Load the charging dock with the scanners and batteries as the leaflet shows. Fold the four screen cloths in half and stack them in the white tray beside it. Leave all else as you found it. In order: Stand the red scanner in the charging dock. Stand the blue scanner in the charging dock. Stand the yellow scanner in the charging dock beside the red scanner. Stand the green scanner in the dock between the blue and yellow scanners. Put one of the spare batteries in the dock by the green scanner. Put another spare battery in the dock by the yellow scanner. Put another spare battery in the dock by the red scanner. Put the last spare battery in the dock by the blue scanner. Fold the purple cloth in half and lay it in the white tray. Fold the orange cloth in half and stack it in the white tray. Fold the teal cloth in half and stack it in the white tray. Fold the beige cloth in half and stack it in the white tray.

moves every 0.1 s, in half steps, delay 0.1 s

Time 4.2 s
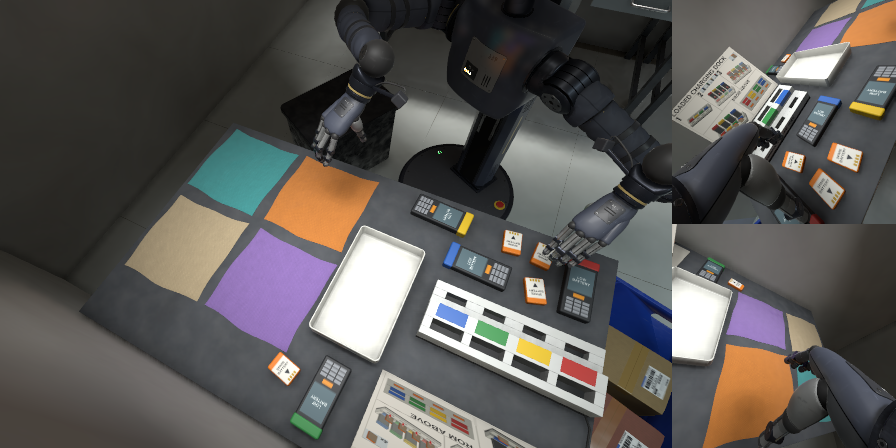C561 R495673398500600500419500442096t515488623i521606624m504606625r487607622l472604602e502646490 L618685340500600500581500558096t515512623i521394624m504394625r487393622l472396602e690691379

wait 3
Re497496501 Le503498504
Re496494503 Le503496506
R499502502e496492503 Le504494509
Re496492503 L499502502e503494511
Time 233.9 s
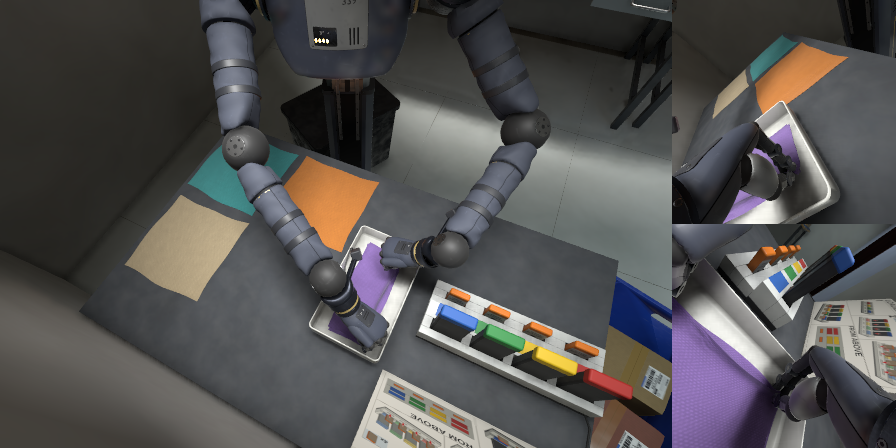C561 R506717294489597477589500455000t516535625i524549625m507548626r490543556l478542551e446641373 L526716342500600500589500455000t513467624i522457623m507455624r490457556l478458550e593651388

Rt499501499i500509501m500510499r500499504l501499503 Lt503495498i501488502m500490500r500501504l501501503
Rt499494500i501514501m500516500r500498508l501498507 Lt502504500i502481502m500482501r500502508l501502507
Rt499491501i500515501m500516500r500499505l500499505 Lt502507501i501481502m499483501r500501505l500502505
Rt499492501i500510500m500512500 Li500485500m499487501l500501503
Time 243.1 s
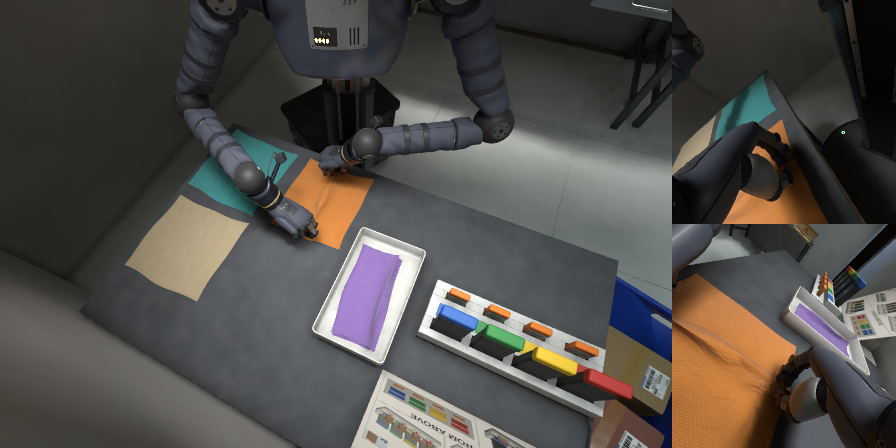C561 R464719368500600500589500455008t516542620i523565625m506565623r490543556l478541551e393667438 L488719416499600501589501455003t516460621i523441624m506445622r490457556l478458551e586669411

Li499507499
Rt500502500i500494499m500498500 Lt500496499i499507499
Rt500503500m500498500 Lt501494498i499508498m500504499
Ri500494499 Li499508498m499505499
Rt500504499i499494498m500498499 Lt501493498i498509497
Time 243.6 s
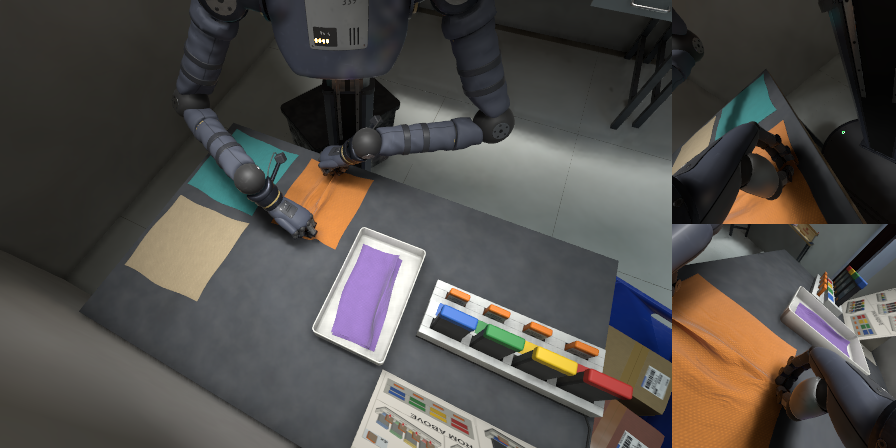C561 R464719368500600500589500455000t516545620i524560624m506561623r490543556l478541551e393667438 L487719416499600501589501455000t516460621i524444625m506447623r490457556l478458551e586669411

Ri499493499m500497500
Rt500505499 Lt501492498i498509497m500505498
Lm500506498
Rt501507498i499492498m500496499 Lt501491497i498510497
Rt501509497i499491497m500495498 Lt501489496i498511496m500507497
Li498511496m500508496
Rt501510496i498490497m500494498 Lt501488495i498511496
hold
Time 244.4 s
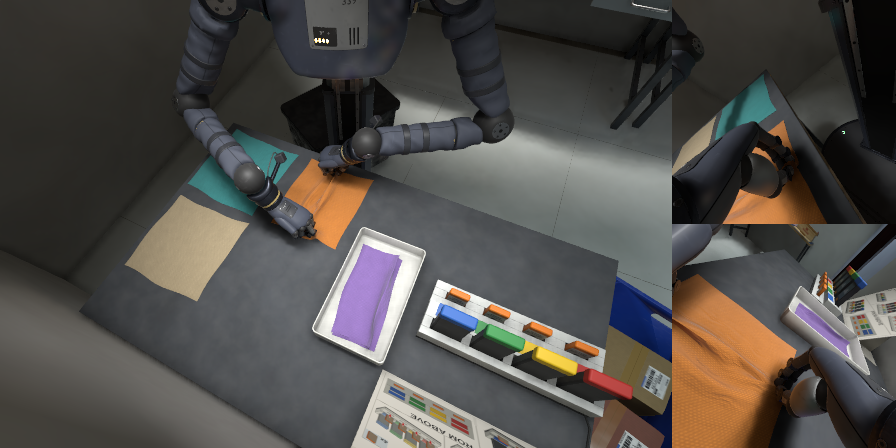C561 R464719368500600500589500455000t516547621i524558625m506559624r490543556l478541551e393667438 L487719416499600501589501454000t516460622i523445625m506448624r490457556l478458551e586669411

Li498511496
hold
R497506501t501511495i499490496m499494497 L506506497
R497500501 L506502497t501487496
R497494501 L506496497t501487495i497511496
R498486499 L502486496m499508496
R497478496m500495498 L497476496m499509496
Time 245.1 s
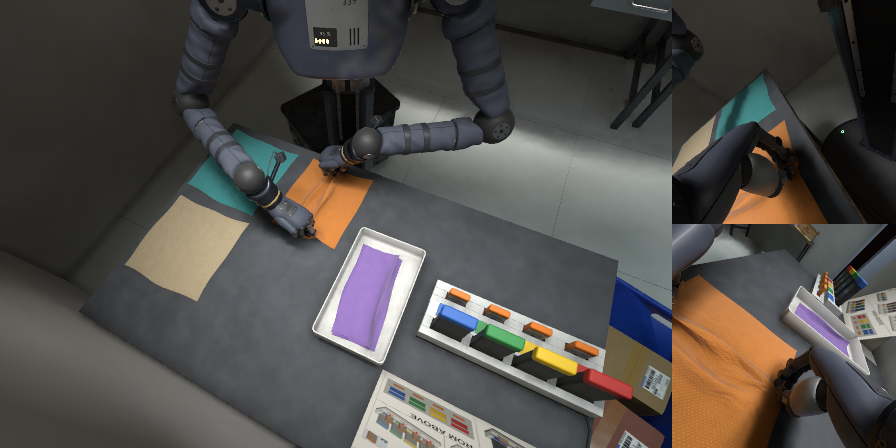C561 R464718368499600501589501455000t516547621i524556625m506558623r490543556l478541551e393667438 L488719416500600500589500454000t516459622i524447625m507448624r490457556l478458551e586669411

R497472494 L496470495
R495472493 L497472494t501486495i498511496
R498482495 L498482495
R499494497i498494498 Lm498509496
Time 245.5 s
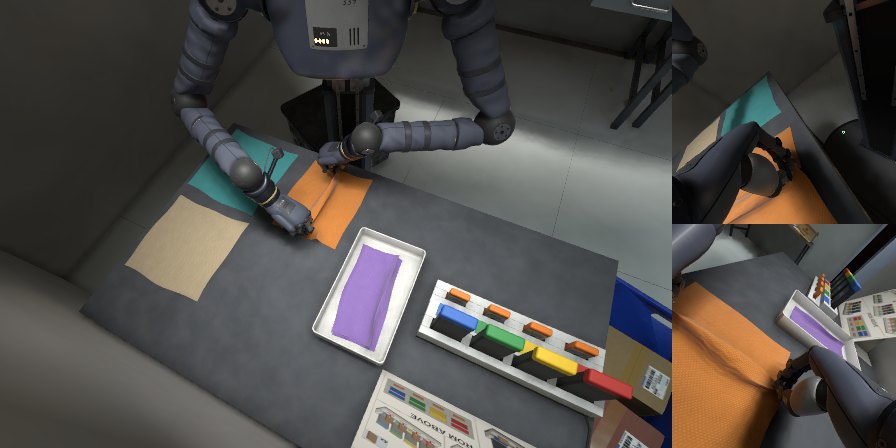C561 R463713367499600500589501455000t516549620i524554624m506557623r490543556l478541551e392666437 L488713415500600500589500454000t516460622i523448625m508449624r490457556l478458551e586668409

Rt501508497 Lt501485494
hold
Lt501484494i497511496
Rt502509496i499493497
Rm500494498
R498490499i498492497e494494494 L499492497m499509495
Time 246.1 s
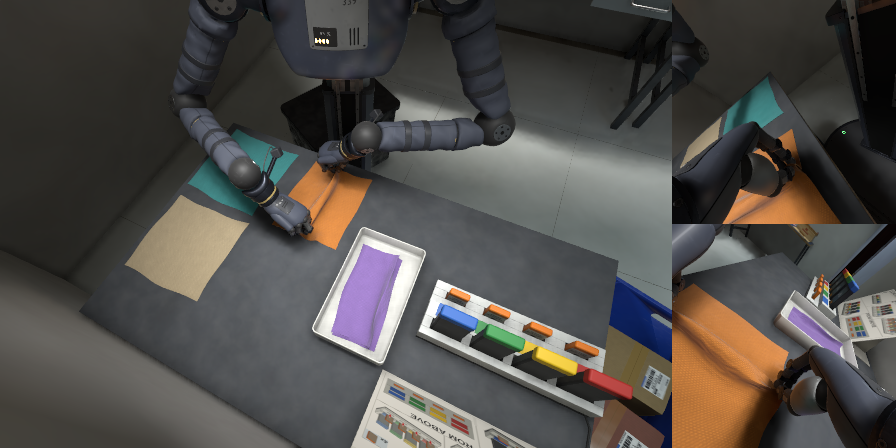C561 R463712367499600500589501455000t515549621i523554625m506558624r490543556l478541551e391666437 L487712415500600500589500454000t516461623i523448626m507449625r490457556l478458551e586668408

R497476496e490492490 L497476494
R495460488e489490483 L495460488i498511495
R493450483 L493450483500498500500
R492446477498498499500 L492448473t501483493m497510495
